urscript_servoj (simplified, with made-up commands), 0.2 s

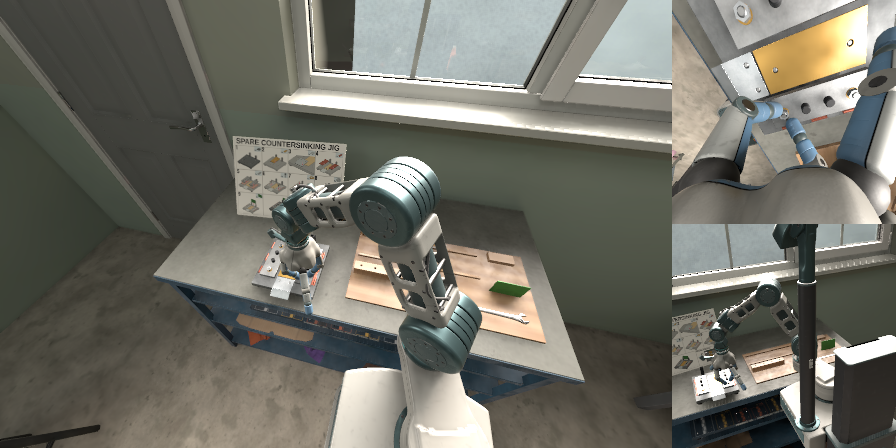R joints -13 -51 24 111 0 46 129, 379 371 60, 0 0 -100, 43 -90 0, 14, tips 0 -16 158, 123 0 138, 0 17 158, -124 0 138. Torso joints 578. Base. Camera 17 182 729, 65 16 -74, 24 -97 0
servoj([-0.2348, -0.8950, 0.4131, 1.9297, 0.0031, 0.8022, 2.2495])
rq_move(233)
set_thumb([0.000, -0.016, 0.158])
set_index([0.123, 0.000, 0.138])
set_middle([0.000, 0.017, 0.158])
set_ring([-0.124, 0.000, 0.138])
set_torso([0.578])
set_base([0.000, 0.000, 0.0000])

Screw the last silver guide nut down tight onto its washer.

servoj([-0.2304, -0.8987, 0.3835, 1.9096, 0.0036, 0.8522, 2.1524])
rq_move(237)
set_thumb([0.000, -0.015, 0.157])
set_middle([0.000, 0.015, 0.157])
